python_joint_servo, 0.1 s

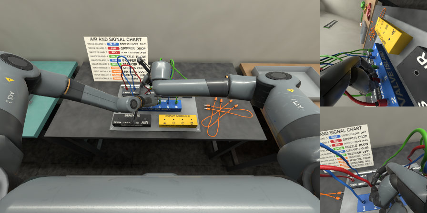R joints 66 36 -83 100 39 -55 133, 590 94 204, -2 65 -76, 86 -37 -34, 0, tips 17 36 108, 24 52 110, 6 45 63, -14 43 56. L joints 78 48 -125 94 -42 -26 93, 557 55 89, 61 9 -79, -21 98 -5, 5, tips 17 -38 123, 25 -61 125, 6 -59 125, -13 -54 121. Torso joints 773. Base. Head 0 57. Camera 120 0 714, 54 0 -84, 0 -100 0
right.servo_j([1.150, 0.632, -1.445, 1.740, 0.677, -0.958, 2.327])
right.gripper.move(0.000)
right.move_thumb(0.017, 0.036, 0.108)
right.move_index(0.024, 0.052, 0.110)
right.move_middle(0.006, 0.045, 0.063)
right.move_ring(-0.014, 0.043, 0.056)
left.servo_j([1.360, 0.831, -2.175, 1.648, -0.729, -0.454, 1.623])
left.gripper.move(0.005)
left.move_thumb(0.017, -0.038, 0.123)
left.move_index(0.025, -0.061, 0.125)
left.move_middle(0.006, -0.059, 0.125)
left.move_ring(-0.013, -0.054, 0.121)
torso.move(0.773)
base.move(0.000, 0.000, 0.000)
head.move(-0.001, 0.999)

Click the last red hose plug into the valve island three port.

right.servo_j([1.149, 0.632, -1.445, 1.740, 0.676, -0.956, 2.327])
right.move_thumb(0.019, 0.043, 0.104)
right.move_index(0.023, 0.044, 0.105)
right.move_ring(-0.013, 0.042, 0.057)
left.servo_j([1.361, 0.831, -2.175, 1.648, -0.728, -0.455, 1.622])
left.gripper.move(0.000)
left.move_thumb(0.021, -0.068, 0.108)
left.move_index(0.023, -0.040, 0.116)
left.move_middle(0.006, -0.047, 0.120)
left.move_ring(-0.013, -0.053, 0.121)
